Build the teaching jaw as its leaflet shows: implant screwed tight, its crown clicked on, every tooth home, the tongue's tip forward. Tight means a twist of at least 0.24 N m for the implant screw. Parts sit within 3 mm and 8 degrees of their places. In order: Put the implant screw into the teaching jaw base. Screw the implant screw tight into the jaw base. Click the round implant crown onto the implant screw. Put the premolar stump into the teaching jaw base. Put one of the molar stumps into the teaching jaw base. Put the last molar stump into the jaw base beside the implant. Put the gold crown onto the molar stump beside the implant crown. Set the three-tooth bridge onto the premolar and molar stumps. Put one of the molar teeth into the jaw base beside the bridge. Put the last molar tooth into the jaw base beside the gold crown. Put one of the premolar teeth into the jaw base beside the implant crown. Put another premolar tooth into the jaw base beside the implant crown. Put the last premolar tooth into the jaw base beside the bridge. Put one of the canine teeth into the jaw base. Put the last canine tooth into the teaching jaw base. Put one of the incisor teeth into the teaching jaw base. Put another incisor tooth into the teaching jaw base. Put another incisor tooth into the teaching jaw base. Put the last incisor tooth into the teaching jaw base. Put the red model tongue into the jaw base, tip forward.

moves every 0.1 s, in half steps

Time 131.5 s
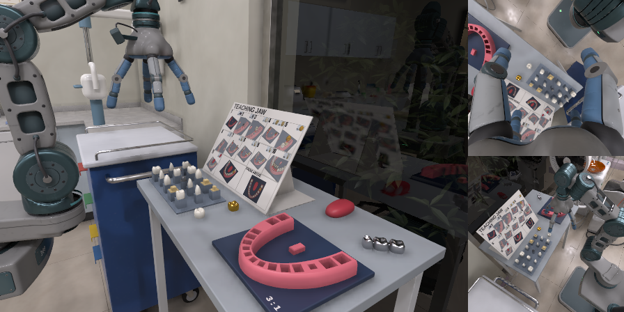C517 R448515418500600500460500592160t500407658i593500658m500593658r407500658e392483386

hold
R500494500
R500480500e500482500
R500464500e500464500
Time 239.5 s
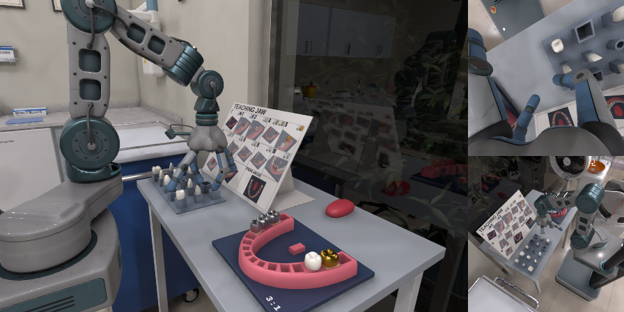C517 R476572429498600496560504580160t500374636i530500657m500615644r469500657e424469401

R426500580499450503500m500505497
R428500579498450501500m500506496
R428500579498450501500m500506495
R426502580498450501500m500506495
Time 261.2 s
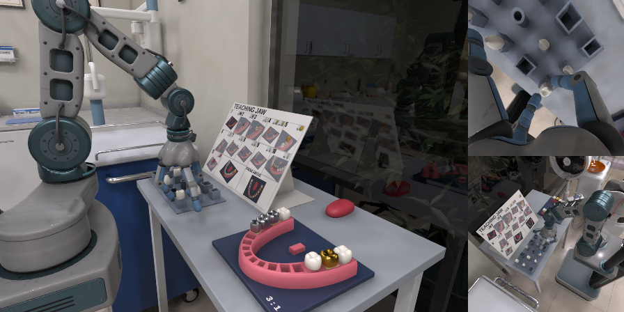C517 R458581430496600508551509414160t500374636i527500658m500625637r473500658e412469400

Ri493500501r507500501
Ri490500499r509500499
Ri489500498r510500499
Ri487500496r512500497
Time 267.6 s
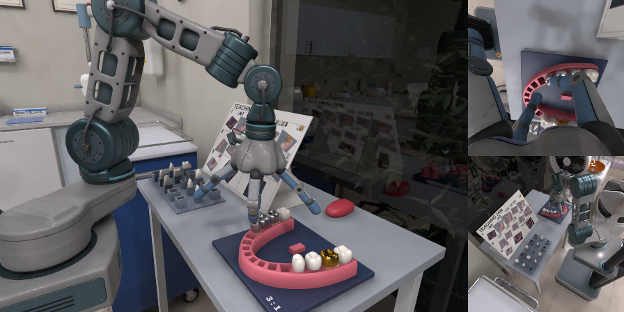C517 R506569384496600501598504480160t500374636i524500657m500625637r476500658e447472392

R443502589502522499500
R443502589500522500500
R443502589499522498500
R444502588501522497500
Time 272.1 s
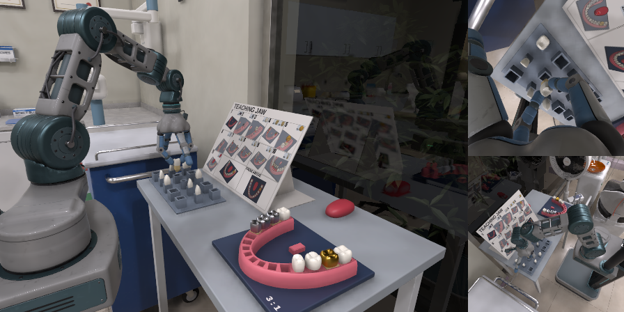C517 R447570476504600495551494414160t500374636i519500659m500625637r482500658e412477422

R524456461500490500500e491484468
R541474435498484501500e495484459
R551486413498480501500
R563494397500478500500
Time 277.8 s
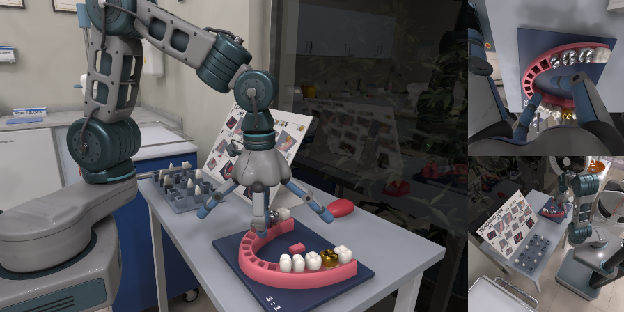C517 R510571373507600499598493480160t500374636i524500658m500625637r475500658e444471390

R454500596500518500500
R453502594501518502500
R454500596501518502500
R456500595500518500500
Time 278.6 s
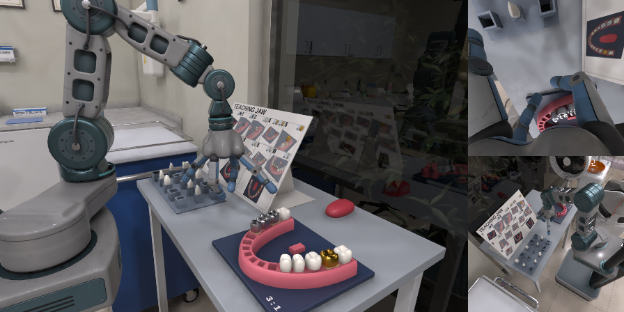C517 R491571414507600496588492454160t500374636i524500658m500625637r475500658e426470401

R456500595503518501500
R454500596503518501500
R454502596500518500500
R454502596500516500500e485512534
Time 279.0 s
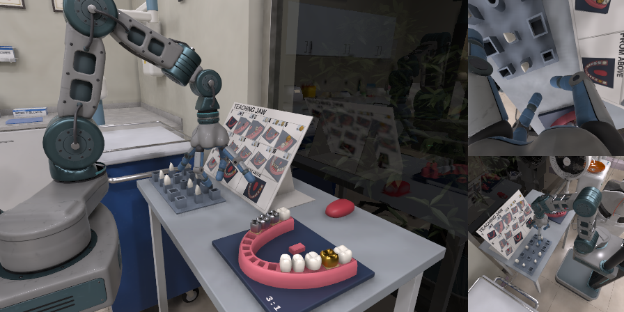C517 R481572434506600495581492442160t500374636i524500658m500625637r475500658e423471406

R456500595502516499500
R455500593502518499500
R456500595500518500500
R456500595500518500500
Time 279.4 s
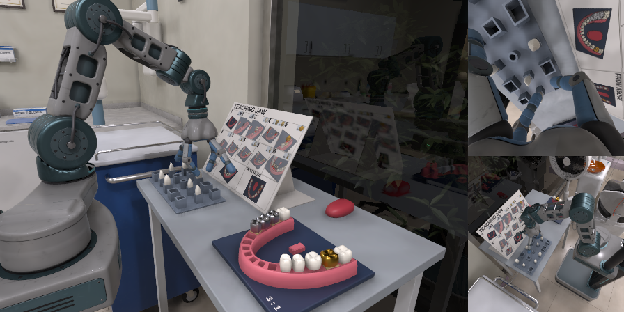C517 R471572454506600494573491432160t500374636i524500658m500625637r475500658e421474414

R454500596502518499500
R453500594502518499500
R455502593501518502500
R454502596501518502500
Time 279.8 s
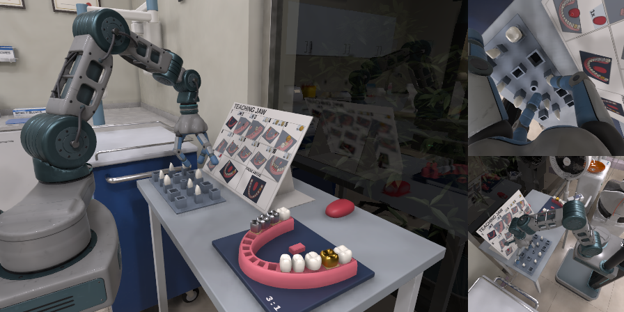C517 R462572474505600493563491423160t500374636i524500658m500625637r475500658e420478425

R456500592502516499500
R460502583502514499500
R467504570502514499500
R478516550501510502500
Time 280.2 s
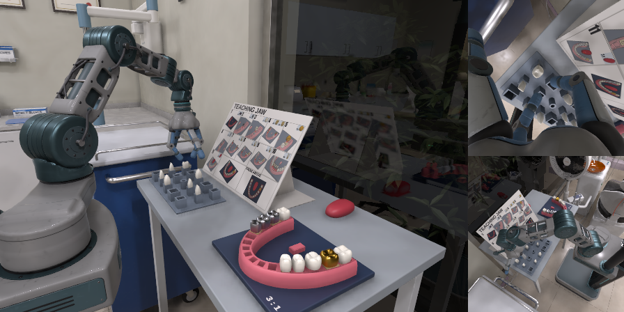C517 R453572492505600492553491416160t500374636i524500658m500625637r475500658e419485436

R486526531501506502500
R493532516
R499532505
R500528500e496512505
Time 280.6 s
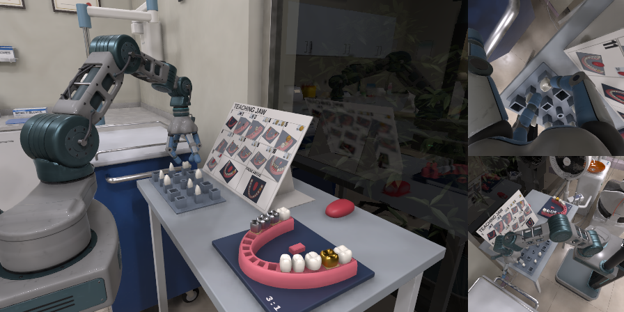C517 R451578496504600492551491414160t500374636i524500658m500625637r475500658e420489440

R502520499
R500510500
hold
hold
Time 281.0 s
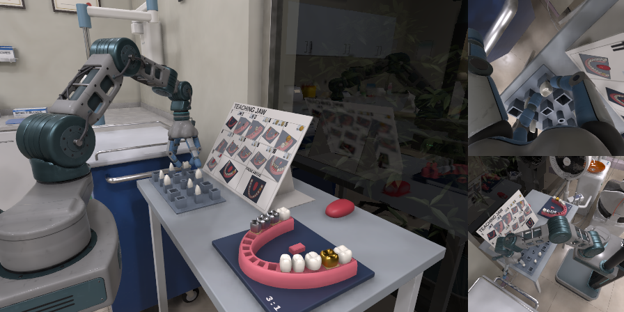C517 R451581496504600492551491414160t500374636i524500658m500625637r475500658e419490441

hold
Ri493500501r507500501
Ri490500499r510500499
Ri489500498r511500498
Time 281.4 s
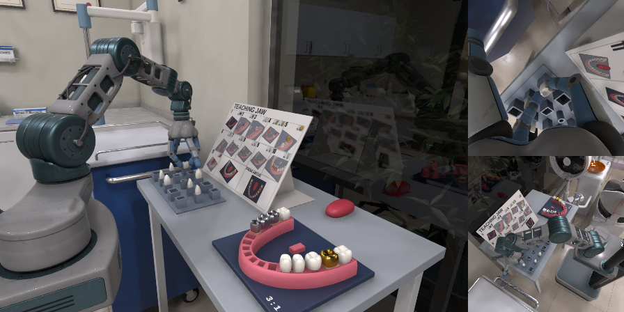C517 R451581496504600492551491414160t500374636i520500658m500625637r480500658e419490441

Ri486500495r513500495
Ri485500493r514500494
hold
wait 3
R500484500
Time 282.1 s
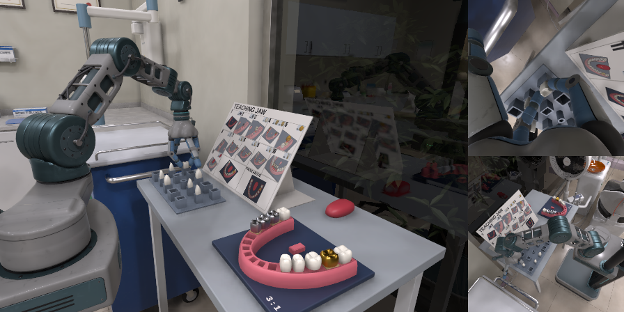C517 R451581496504600492551491414160t500374636i518500658m500625637r481500658e419490441

R500466500
R500448500
R502438496
R510444481500506500500
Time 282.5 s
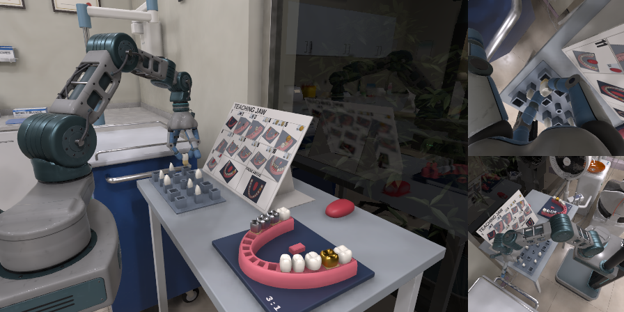C517 R451572496504600493551491414160t500374636i518500658m500625637r481500658e419487438

R520456458500512500500
R533472430500518500500
R544486408500522500500
R552494389498526501500
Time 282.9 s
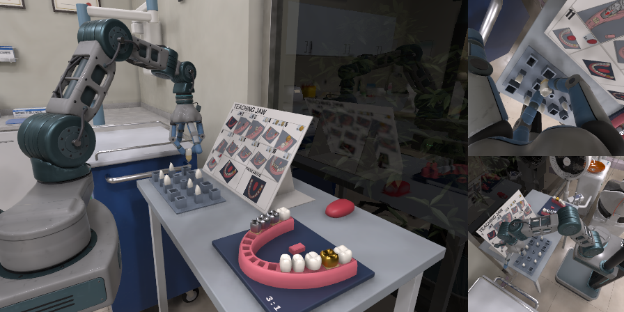C517 R457565483504600493540492409160t500374636i518500658m500625637r481500658e419480429

R556498382498530501500
R557500379498530501500
R557500379497530499500
R557498379497530499500
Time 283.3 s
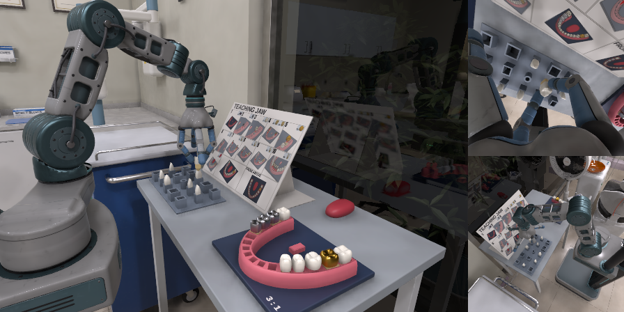C517 R469565458502600492520492402160t500374636i518500658m500625637r481500658e420474416

R557498379497532499500
R559500378500532500500
R558500376500530500500e512496465
R557500379498530501500
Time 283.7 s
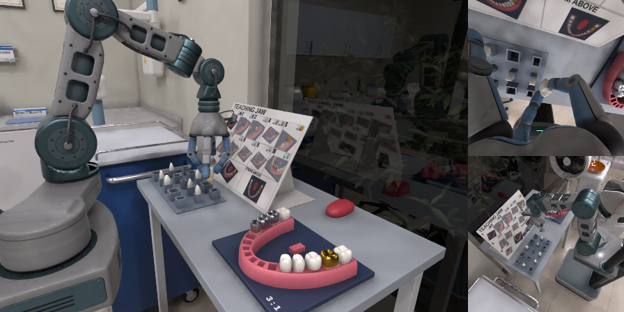C517 R481565432500600492497492400160t500374636i518500658m500625637r481500658e422472407

R555500380497530499500
R560500380497530499500
R559500378498530501500
R557498379498530501500
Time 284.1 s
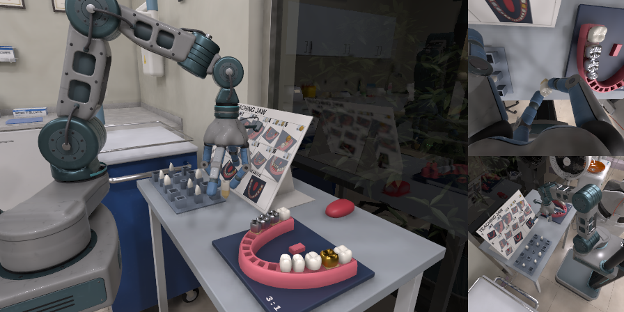C517 R493565407498600492476492403160t500374636i518500658m500625637r481500658e429471401

R556500382499530498500
R549500393499528498500
R540500410500524500500
R530500436498516501500
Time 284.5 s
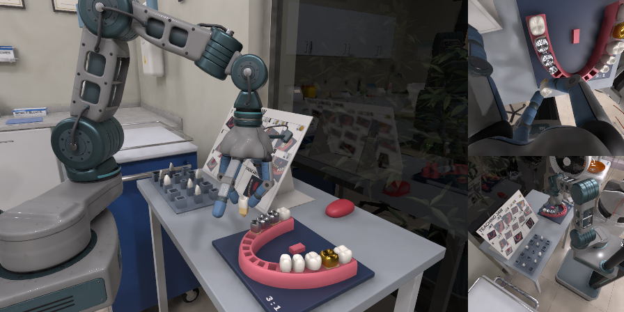C517 R503565384496600493457492410160t500374636i518500658m500625637r481500658e440472396

R522500457497510499500
R510500481
R503498494
hold
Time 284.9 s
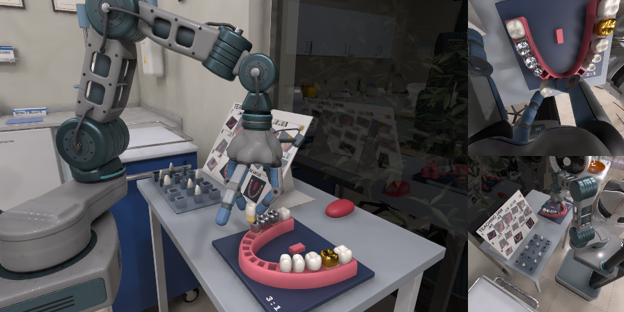C517 R506565378496600492453491412160t500374636i518500658m500625637r481500658e443472394

hold
hold
R500522500
R500544500
R500556500
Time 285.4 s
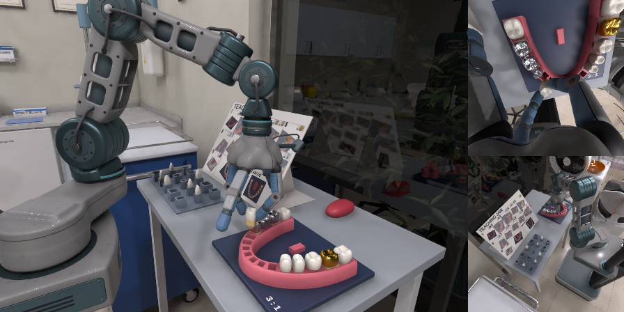C517 R506569378496600492453491412160t500374636i518500658m500625637r481500658e445473394

R498556501
R498544501
R500530500e507512500
R500516500
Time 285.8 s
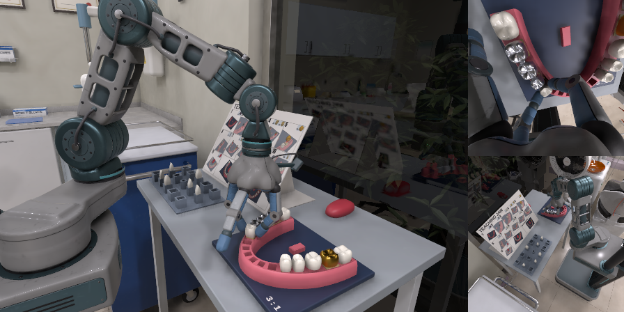C517 R506579378496600492453491412160t500374636i518500658m500625637r481500658e449475393

hold
hold
R500502500i506500500r494500500
Ri508500500r492500500
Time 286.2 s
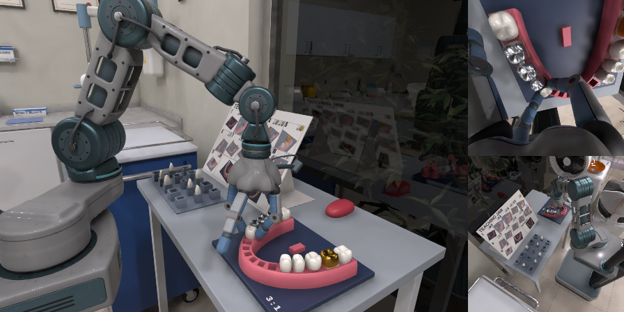C517 R506579379496600492453491412160t500374636i519500658m500625637r480500658e448476393

Ri507500499r493500499
Ri505500500r495500500
Ri501500500r500500499
Ri499500500r502500500
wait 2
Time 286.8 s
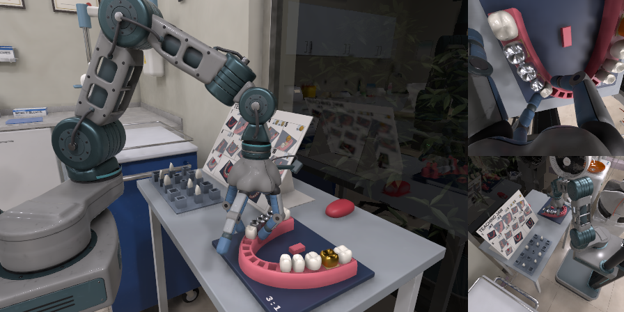C517 R506579379496600492453491412160t500374636i525500658m500625637r475500658e449476393

hold
R500476500
R498454501
R489450513502496499500
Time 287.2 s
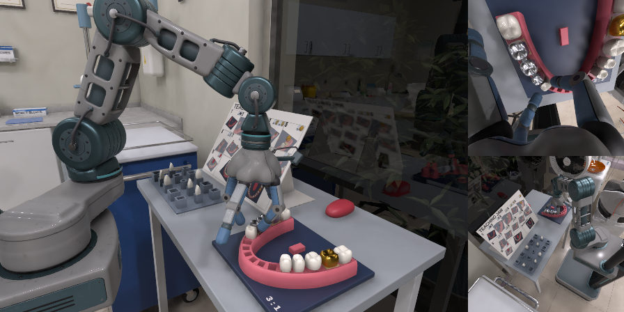C517 R506573379496600492453491412160t500374636i525500658m500625637r476500658e446475394

R478460526502490499500
R462476545500482500500
R449490560501476502500
R440500572503472501500
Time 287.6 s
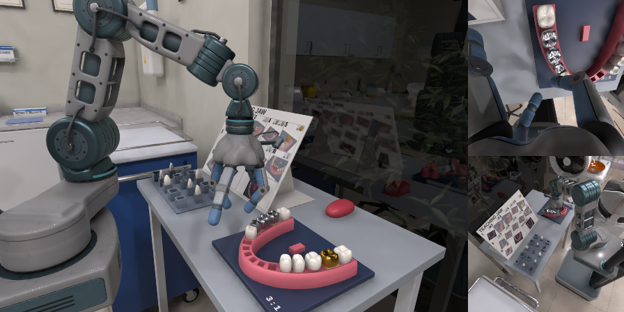C517 R497569389498600493466492406160t500374636i525500658m500625637r476500658e436472397

R437502578503472501500
R435504579503470501500
R436504581503470501500
R435504579504470500500
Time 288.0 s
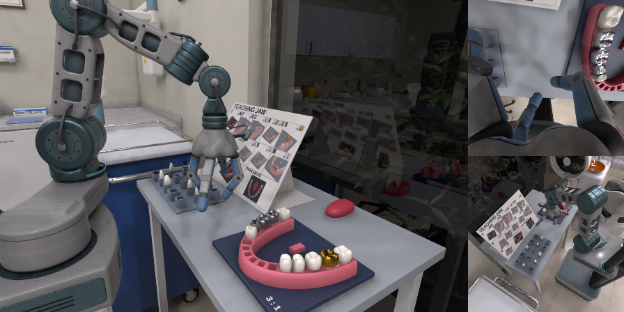C517 R484570406499600494487494401160t500374636i525500658m500625637r476500658e423470399

R435502579504470500500
R435502579503470501500
R435504579503470501500
R435506579503470501500
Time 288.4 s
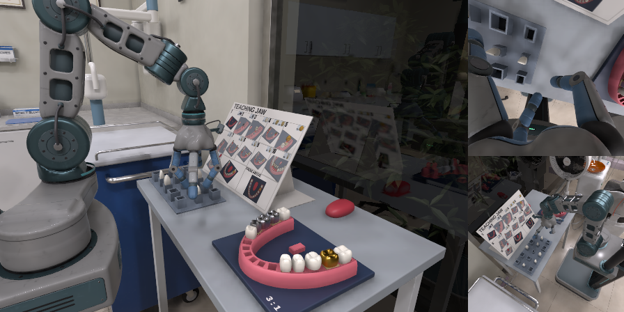C517 R470571423501600496509496401160t500374636i525500658m500625637r476500658e413469400

R435504579503470501500
R437502578504470502500
R437504578504470502500
R435504579504470502500
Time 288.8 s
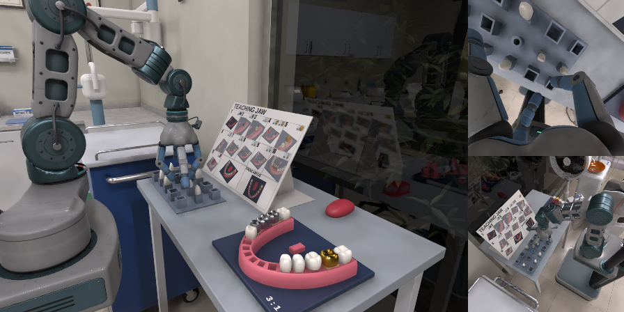C517 R456571440501600498531498405160t500374636i525500658m500625637r476500658e408469402

R437504578503470501500e479508516
R443504570503472501500
R452508558503478501500
R467516542503484501500
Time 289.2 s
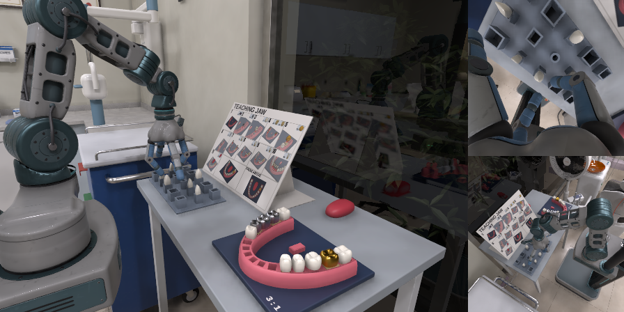C517 R445573454501600499548499412160t500374636i525500658m500625637r476500658e405471406

R478528526503490501500
R489532513503494501500
R496532505
R500526500
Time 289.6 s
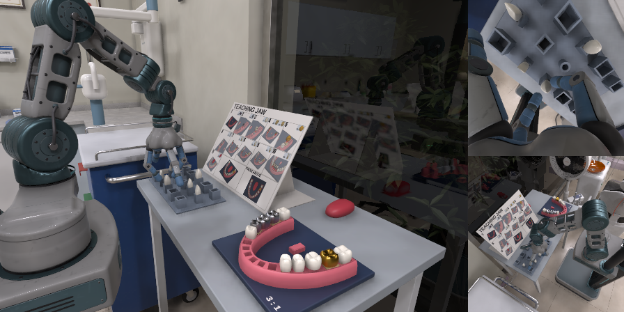C517 R443579456500600500551500414160t500374636i525500658m500625637r476500658e406472410

R499520498
R502510499
hold
hold
hold
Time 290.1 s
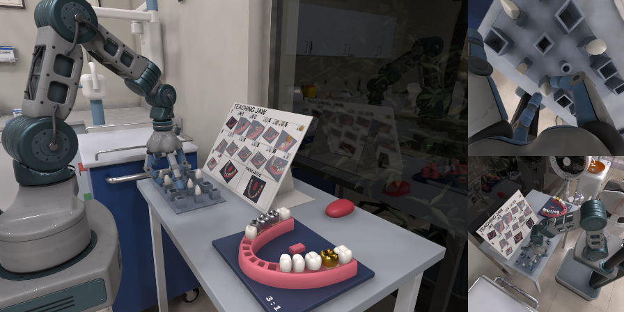C517 R443581456500600500551500414160t500374636i525500658m500625637r476500658e407473411

Ri491500500r509500499
hold
Ri491500499r510500499
Ri488500496r511500497
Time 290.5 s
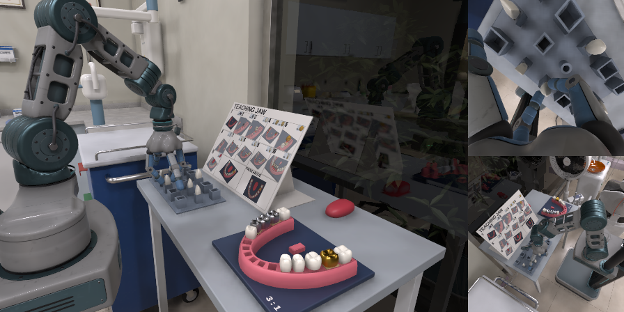C517 R443581456500600500551500414160t500374636i518500658m500625637r483500658e407473411

Ri487500495r512500496
Rr513500495
hold
hold
R500502500
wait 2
R500486500
R500468500
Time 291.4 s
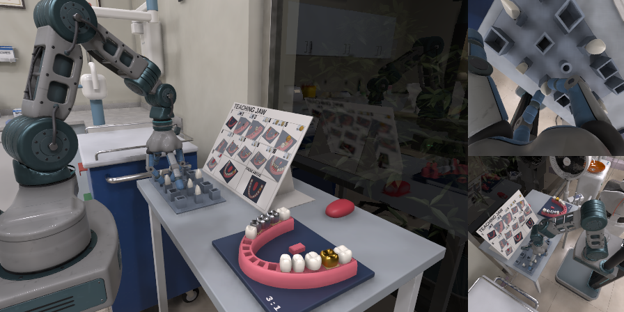C517 R443580456500600500551500414160t500374636i518500659m500625637r484500659e407473410

R500448500
R502440496
R515444482500506500500
R529456462498512501500
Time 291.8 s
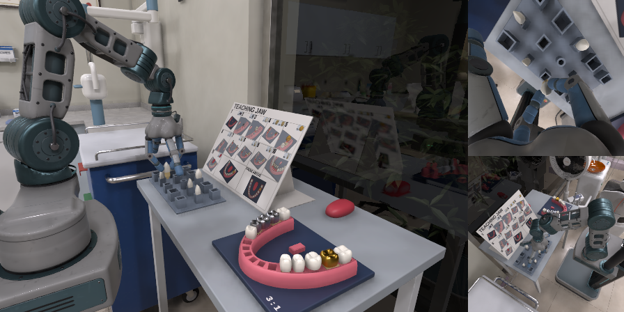C517 R444569455501600500550500413160t500374636i518500659m500625637r484500659e403470405

R546472436498518501500
R560488417500524500500
R572496401500528500500
R580498394498530501500
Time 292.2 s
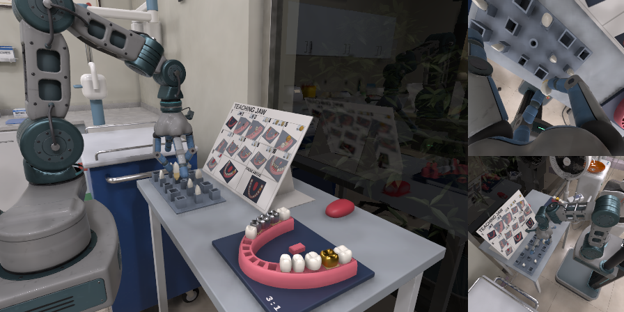C517 R456565439500600501535501406160t500374636i518500659m500625637r484500659e403469399

R581500393498532501500
R580500391498532501500
R579500389500530500500
R580498391499530498500
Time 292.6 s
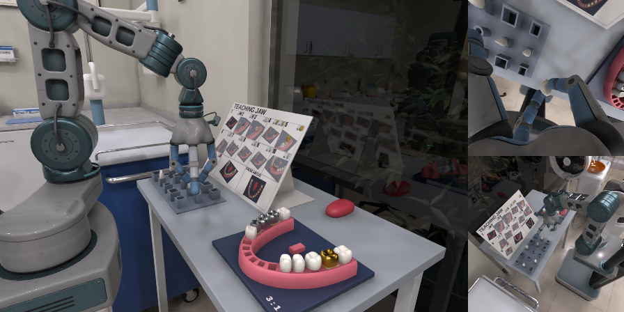C517 R472565416500600501513501401160t500374636i518500659m500625637r484500659e410469398

R580500391497532499500
R580500391497532499500
R580500391500532500500
R579498392500530500500
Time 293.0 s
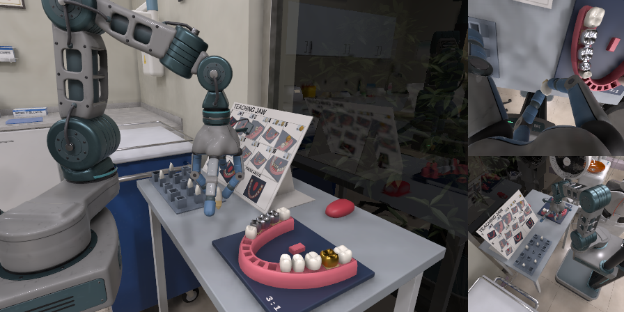C517 R489565393500600501490501401160t500374636i518500659m500625637r484500659e424469396

R571500403497528499500
R560500419497524499500
R541500444499516498500
R527500463499510498500
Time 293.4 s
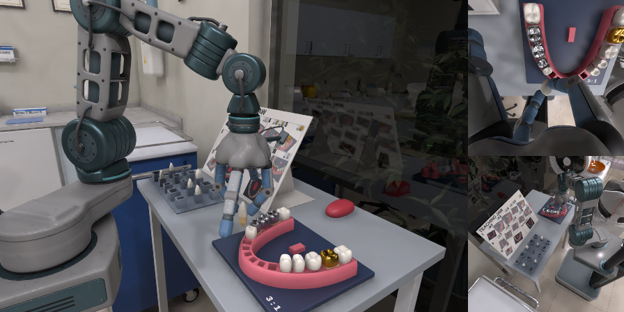C517 R502565375499600501473500404160t500374636i518500659m500625637r484500659e438470392

R512498481499506498500
R504498495
R500500500
hold
hold
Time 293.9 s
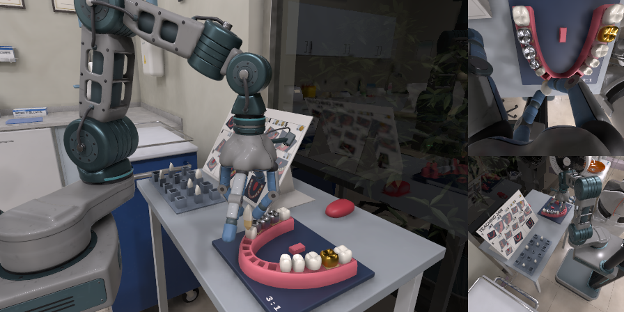C517 R504565373500600500471500404160t500374636i518500659m500625637r484500659e440470391

R500522500
R500544500
R500556500
R500554500
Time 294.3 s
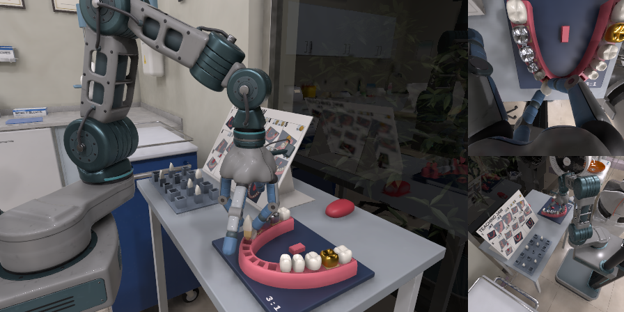C517 R504572373500600500471500404160t500374636i518500659m500625637r484500659e443471390

R500544500
R500530500
R500516500
hold
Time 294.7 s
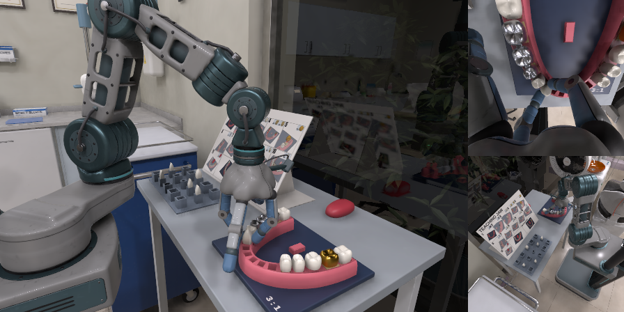C517 R504579373500600500471500404160t500374636i517500659m500625637r484500659e447473389

hold
Ri506500500r492500500
Ri508500500r493500500
Rr493500500
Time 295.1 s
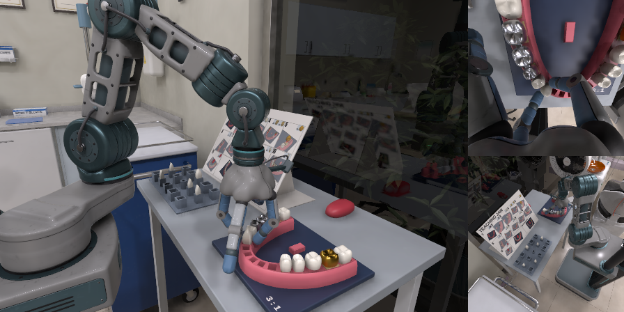C517 R504580373500600500471500404160t500374636i522500659m500625637r479500658e447473389

Ri505500500r494500500
Ri501500500r498500500
Ri499500499r499500499
Ri499500499
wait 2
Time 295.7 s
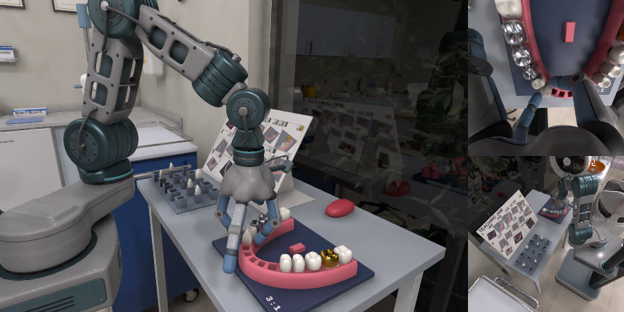C517 R504580373500600500471500404160t500374636i524500658m500625637r476500658e447473389

R500476500
R499454503
R493450516500496500500
R487460533500492500500
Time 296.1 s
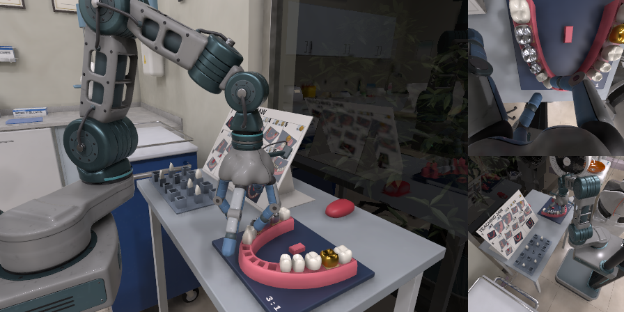C517 R503571375501600500472500404160t500374636i524500658m500625637r475500657e442471391

R478476559500486500500
R469490578501480502500
R464500590501478502500
R463502595500476500500
